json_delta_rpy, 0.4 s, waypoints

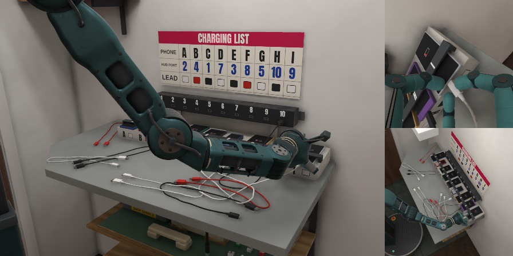R 678 -86 57, 74 26 -62, -57 -24 -79, 19, tips 0 -16 136, 16 9 136, -16 9 136. Base. Camera -127 -645 491, 57 76 -33, 79 -61 -3

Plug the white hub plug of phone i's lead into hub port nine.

{"arm": {"position": {"x": -5.5, "y": -2.3, "z": 2.8}, "grip": 0.15, "thumb": {"thumb_x": 0.0, "thumb_y": -2.8, "thumb_z": 0.7}, "index": {"index_x": 1.2, "index_y": 0.4, "index_z": 0.2}, "middle": {"middle_x": -1.2, "middle_y": 0.6, "middle_z": 0.1}}, "base": {"forward": -0.2, "left": 0.0, "turn_left": 0.0}}
